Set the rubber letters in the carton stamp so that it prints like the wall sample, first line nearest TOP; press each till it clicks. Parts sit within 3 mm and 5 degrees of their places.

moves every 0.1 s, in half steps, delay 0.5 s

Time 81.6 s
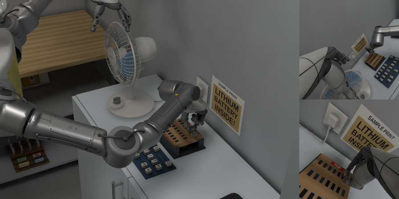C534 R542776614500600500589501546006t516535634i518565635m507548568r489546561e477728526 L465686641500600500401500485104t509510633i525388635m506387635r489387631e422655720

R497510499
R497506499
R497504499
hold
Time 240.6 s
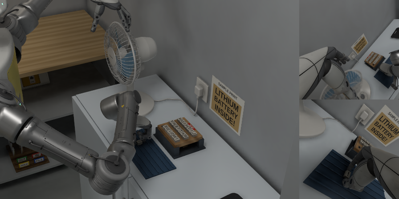C534 R491791612500600500589500545014t515529634i517572635m507547580r489544571e469742513 L465686641500600500401500485104t509510633i525388635m506387635r489387631e422656720

Rt501509497i502490496m500500497r500500497
Rt501515495i503484494
R500486500t501517495m500500496r500500497
R505464502t501517495i502485495m500500497r500500497
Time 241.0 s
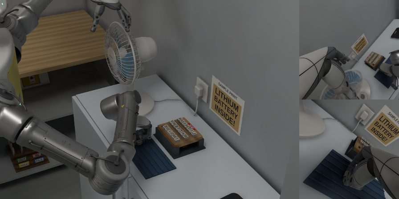C534 R491791612500600500589500545007t516534634i516567636m507547580r489544571e469742513 L465686641500600500401500485104t509510633i525388635m506387635r489387631e422656720

R518446508t501516495m500500497r500500497
R535436519t501516495m500500497r500500497e521468522
R551440528t501516495m500500497r500501497e520470531
R562452534t501516495m500500497r500501497
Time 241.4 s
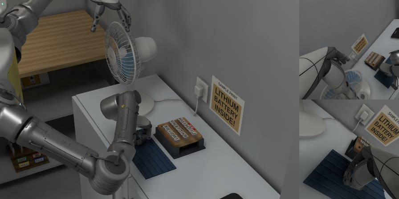C534 R491791612500600500589500545005t516535634i517566635m507547577r489544568e469742513 L465686641500600500401500485104t509510633i525388635m506387635r489387631e422656720

R569466536t501516495m500500497r500501497
R567482535502498499500t501516495m500500497
R556496528t501516495m500500497r500501498
R539508519t501516495m500501498
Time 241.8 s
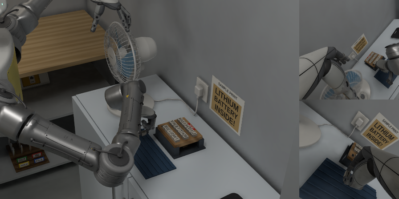C534 R497780615500600500589500545005t516535634i517566635m507547574r489544565e472737515 L465686641500600500401500485104t509510633i525388635m506387635r489387631e422656720

R521512509t501516495m500501498r500501499
R505508502t501516495m500501499
Rt501516495
Rt501516495
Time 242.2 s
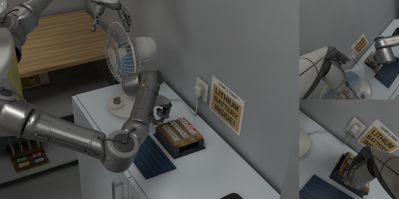C534 R511774623499600500589501545005t516535634i517566635m507547570r489545562e476730524 L465686642500600500401500485104t509510633i525388635m506387635r489387631e422656720

Rt501516495
R499502498t501516495
R497510499t501516495
R497514499t501516495
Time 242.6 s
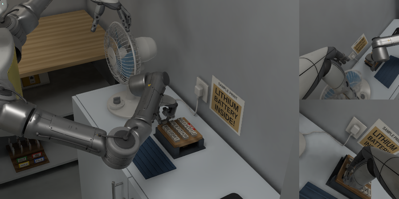C534 R515776625500600500589500546006t516535634i517566635m507548568r489546560e477730527 L465686642500600500401500485104t509510633i525388635m506387635r489387631e422655720

R497512499t501516495e495514504
R497508499t501516495e495514504
R497506497t501516495
R499504496t501516495
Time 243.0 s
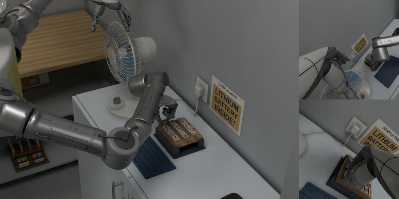C534 R515777625500600500589500545006t516535634i517566635m507549568r489546560e477731527 L465686642500600500401500485104t509510633i525388635m506387635r489387631e422656720

Rt501516495
Rt501516495
Rt501516495
Rt501516495
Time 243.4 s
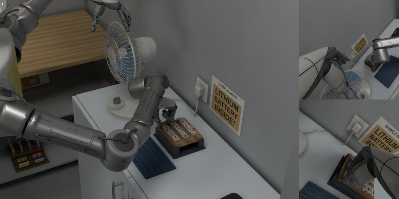C534 R515779626500600500589500546006t516535634i517566635m507549568r489546560e476732527 L465686642500600500401500485104t509510633i525388635m506387635r489387631e422656720

Rt500508498i501492498
Rt500499500i500499500
Ri500501500
hold
Rt500500499i500502500
hold
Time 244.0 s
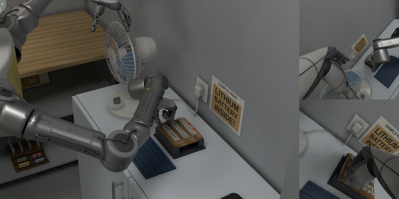C534 R515780625500600500589500546006t516535634i517566635m507549568r489546560e476733527 L465686642500600500401500485104t509510633i525388635m506387635r489387631e422656720

Rt500497500i500505500
Ri499506500
hold
Ri499505501
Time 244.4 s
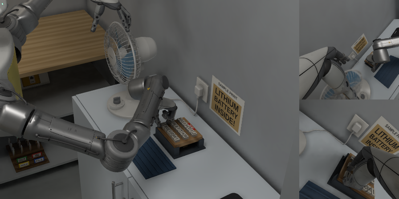C534 R515780625500600500589500545009t516533634i517566635m507549568r489546560e476733527 L465686642500600500401500485104t509510633i525388635m506387635r489387631e422656720

R499494498i499505501
R499482498i499506501
R494476496
R485480493
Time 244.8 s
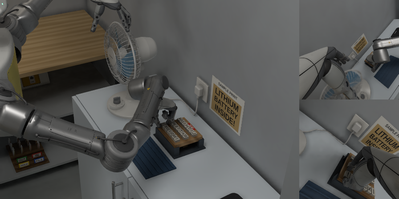C534 R515780625500600500589500546013t515530634i517569634m507549568r489546560e476733527 L465686642500600500401500485104t509510633i525388635m506387635r489387631e422656720

R477488490i500498500m500499505r500498504
R476494488m500498508r500497507
R483504489m500498508r500498507
R492512495m500501504r500500506
R497516497m499501504r500500504
